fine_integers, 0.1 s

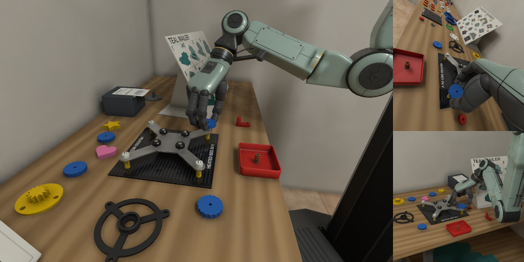R 484 -142 63, 0 1 -100, 79 61 0, 38, tips 19 25 149, 31 83 150, 8 83 150, -13 51 67. Camera 611 375 317, -16 -86 -48, -99 17 2
48427,-14159,6336,-13843,-28152,-54,3843,1947,2540,14882,3106,8297,15021,761,8288,14982,-1339,5132,6712

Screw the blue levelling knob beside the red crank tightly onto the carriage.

48430,-14135,6117,-18635,-25245,-66,2366,2075,4569,14466,2958,7323,14811,729,7305,14684,-1337,5136,6704
